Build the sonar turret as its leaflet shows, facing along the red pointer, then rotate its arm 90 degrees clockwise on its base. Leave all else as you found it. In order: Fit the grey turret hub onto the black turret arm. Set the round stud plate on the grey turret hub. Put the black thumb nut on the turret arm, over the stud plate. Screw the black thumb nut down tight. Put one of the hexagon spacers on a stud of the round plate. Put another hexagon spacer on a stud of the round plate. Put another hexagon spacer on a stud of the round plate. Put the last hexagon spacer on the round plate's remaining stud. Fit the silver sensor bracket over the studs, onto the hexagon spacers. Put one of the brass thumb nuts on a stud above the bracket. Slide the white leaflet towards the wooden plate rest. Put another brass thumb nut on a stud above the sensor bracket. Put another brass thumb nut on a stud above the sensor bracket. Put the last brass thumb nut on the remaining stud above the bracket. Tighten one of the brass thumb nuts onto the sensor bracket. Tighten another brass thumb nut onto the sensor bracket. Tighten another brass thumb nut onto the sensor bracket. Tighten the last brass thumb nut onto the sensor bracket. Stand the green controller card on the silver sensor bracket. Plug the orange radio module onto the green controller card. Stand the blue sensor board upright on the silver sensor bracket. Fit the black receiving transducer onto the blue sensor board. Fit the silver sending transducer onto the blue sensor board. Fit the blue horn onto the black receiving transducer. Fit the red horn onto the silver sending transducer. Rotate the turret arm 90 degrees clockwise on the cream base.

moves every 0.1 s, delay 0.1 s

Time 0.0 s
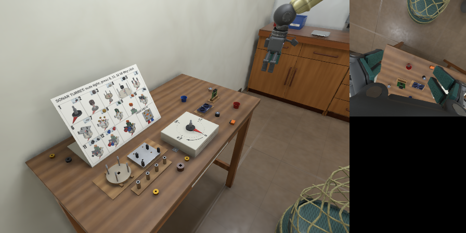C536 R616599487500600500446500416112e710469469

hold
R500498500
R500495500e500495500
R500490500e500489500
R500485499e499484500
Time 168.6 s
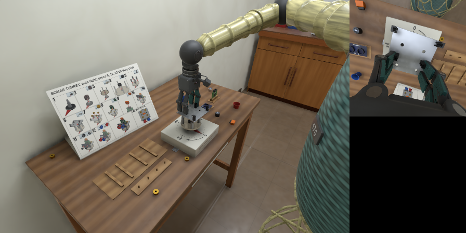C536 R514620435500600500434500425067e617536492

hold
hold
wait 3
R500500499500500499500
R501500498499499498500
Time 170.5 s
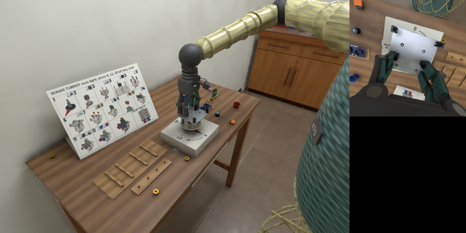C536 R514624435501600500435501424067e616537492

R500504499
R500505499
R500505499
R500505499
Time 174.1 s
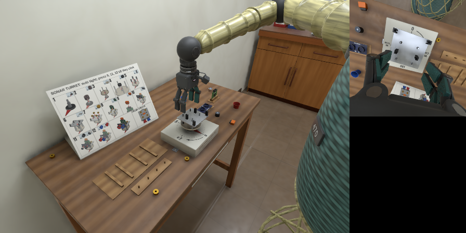C536 R511617432501600500437501422084e611535492

R497500498 B500500562
R499499498 B500500566
B500500564
B500500557
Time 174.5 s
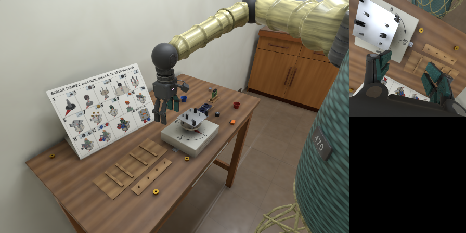C536 R489617412501600500451501413084e577535489

B500500545
B500500529
R502499501
R503499502
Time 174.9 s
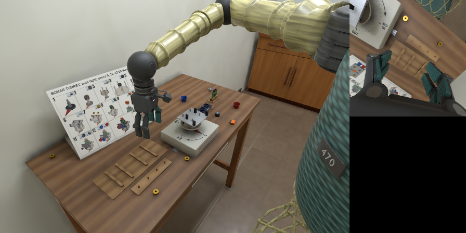C536 R475617394502600501464501407084e552535483

hold
R500500500
hold
hold
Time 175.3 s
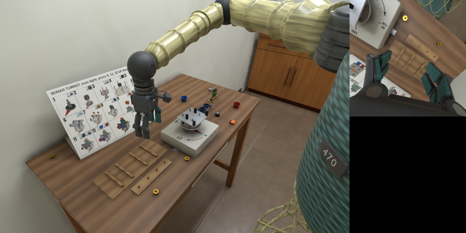C536 R476617395501600500464501407084e553534483

hold
R499500499500501500460
R490500496500509500460
R479501491500518500460
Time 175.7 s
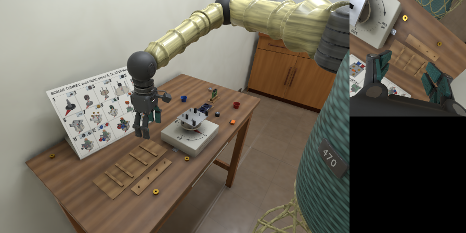C536 R475617395501600500462501408081e551535482

R465503485500531500463
R453504481501542501500e457506481
R445504478501548501500
R443504477500551501500
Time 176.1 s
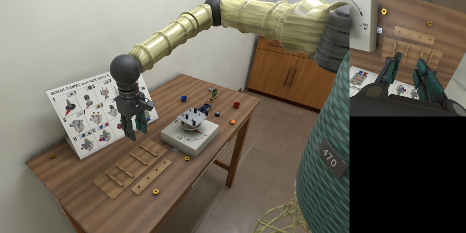C536 R458618389501600500421501438036e533536475

R441504476500554501500
R440504475500555501500e452507467
R439505475501555501500e454509465
R439505477501556501500e457511463
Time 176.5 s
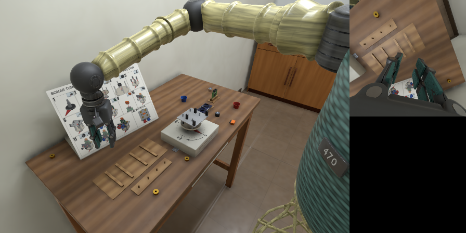C536 R436620380501600500400501503036e517538465

R439507484501556502500e463509465
R442512493501556502500e468509467
R444517504502556503500e471512468
R445521514503555503500e477513471
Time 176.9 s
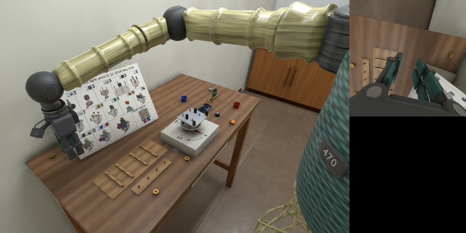C536 R410624373501600500436501576036e500542449

R448526523504553503500e479515471
R452528530504549503500e481516472
R461526533503536503500
R470523532503523503500
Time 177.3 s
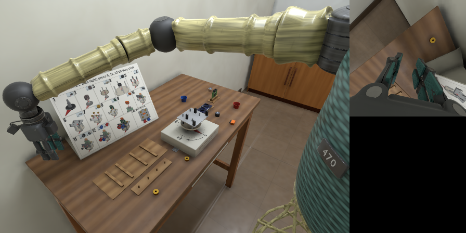C536 R387634382501600504509496600036e490548435

R480517527502512502500
R487512520501505501500
R493508515
R496506509
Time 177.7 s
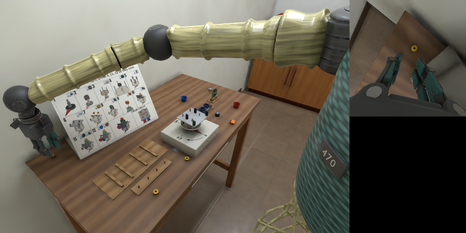C536 R377642395501600506532494595036e486553429

R497503506
R498502504
R499501503
R499501502
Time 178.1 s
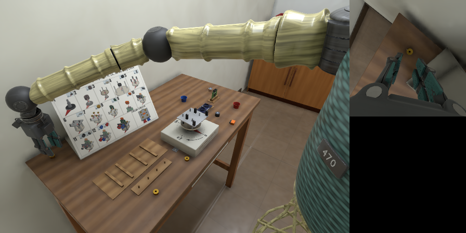C536 R376644397501600506531494595036e486554428

hold
R500500500
hold
hold
R499507500500500501500
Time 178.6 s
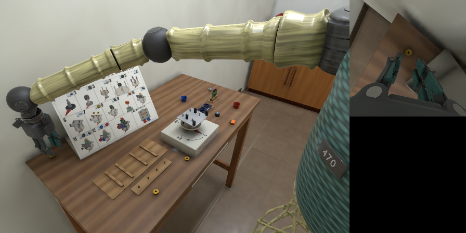C536 R376644398500600507531494595036e486554428

R499516500
R499522500
R499522499
R500519499
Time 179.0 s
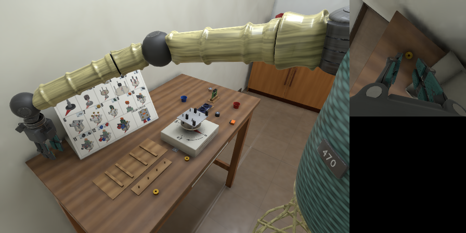C536 R375653398500600506531494595036e485558426

R500513499
R500506500
hold
hold
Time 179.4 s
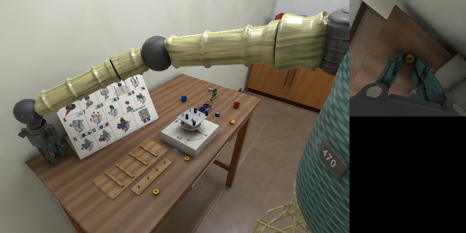C536 R375656398500600507531494595036e485560424

R500500500501500500464
hold
R501499499500500500500
R501499499
R500498499
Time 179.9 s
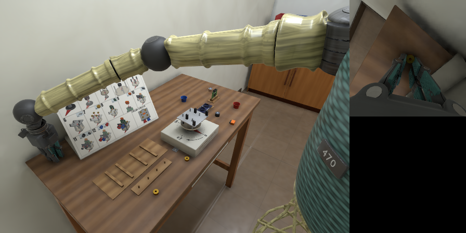C536 R375657398500600507531493595018e485560424

R500490499
R501479499
R504464498500499500500
R510454496500497500500e508479521
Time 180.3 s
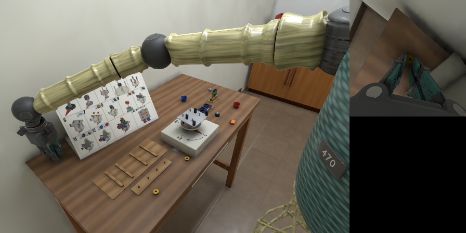C536 R375652398499600507531493595018e485558426

R521451492499495500500
R533454486499492499500
R544464481499489498500
R552476477499487498500
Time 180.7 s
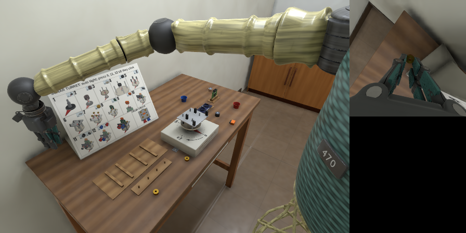C536 R383633395498600507524494597018e492547438

R556485474498486498500e524493529
R558489474498486498500e525497527
R558491474499486498500e521496522
R558492474499486498500e519495519
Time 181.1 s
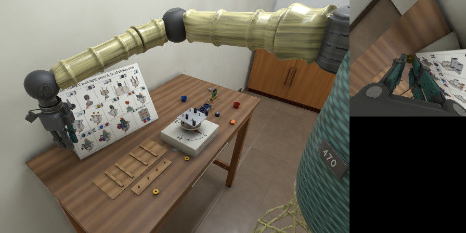C536 R406625384497600505504495600018e502543451

R558492473498485498500e518496517
R558491472498485498500e516498514
R558491473499486498500
R557491474499486498500
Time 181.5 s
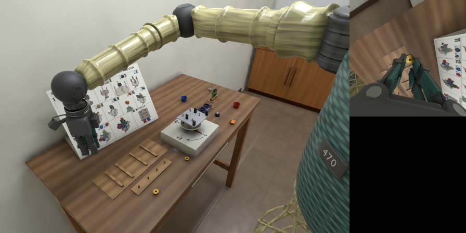C536 R431621373497600503482496598018e511541459

R557491474499485498500
R555491475499486498500e508500506
R548492478499488498500
R539494482499490498500
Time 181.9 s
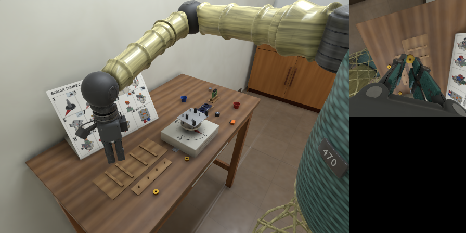C536 R458617361498600502460498592018e516539464

R528495487499493498500
R519497491499495499500
R512498494
R509498496500498499500
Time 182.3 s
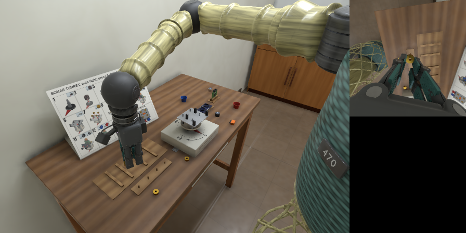C536 R468615356499600501452499588018e517538464

R506498497500498499500
R504499498
R503500498
R503500498500499500500
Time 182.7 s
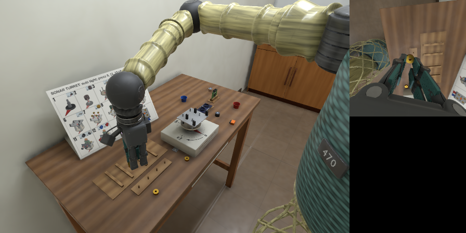C536 R471615355500600500450500587018e517538464

hold
R501499499
hold
hold
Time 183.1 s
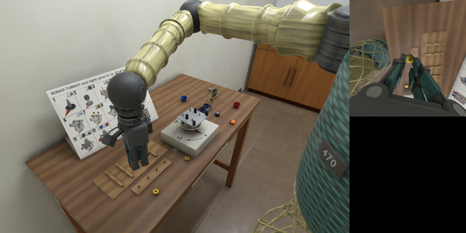C536 R472614354500600500449500586018e517538464

R500500500
B500500493
B500500481
B500500467
R501499501 B500500455
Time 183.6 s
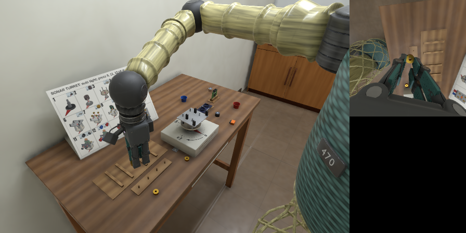C536 R473615358500600501451500587018e521538466

R501499502 B500500444
B500500435
R501500500 B500500429
B500500425
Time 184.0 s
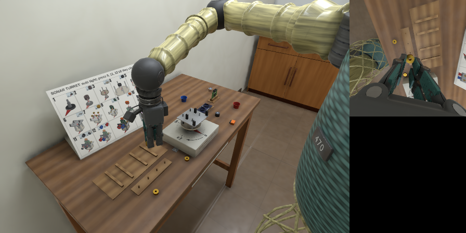C536 R483615380500600500466500594018e549538479

B500500424
B500500427
B500500432
B500500439
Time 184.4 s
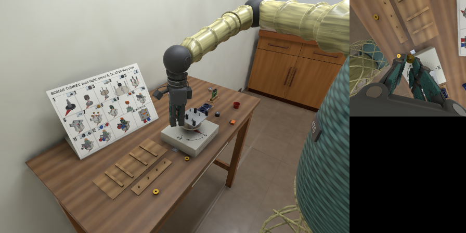C536 R506615409500600500490500600018e598538489

B500500449
B500500460
B500500473
R498500498 B500500488
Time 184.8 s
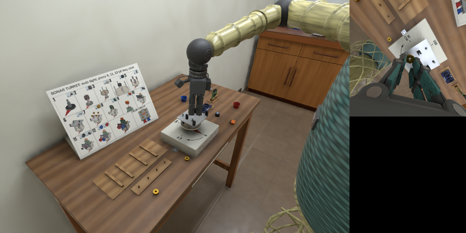C536 R521615421500600500503500600018e618538489

hold
hold
R499499499
hold
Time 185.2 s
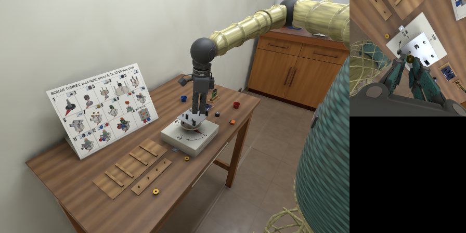C536 R523615423500600500506500600018e622538489

hold
hold
R499507499
R500514500
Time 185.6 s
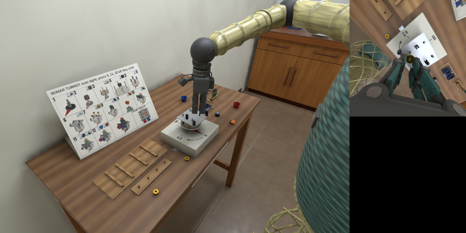C536 R523615423500600500506500600018e622538489

R500514500
R500510500
R500507500
R500505499
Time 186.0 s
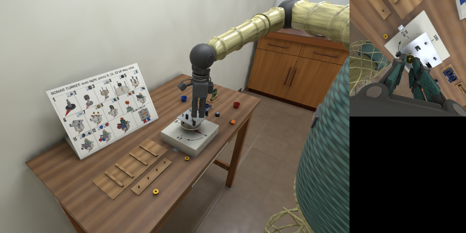C536 R523620423500600500506500600018e621540488

R500504499
R500503500
hold
hold
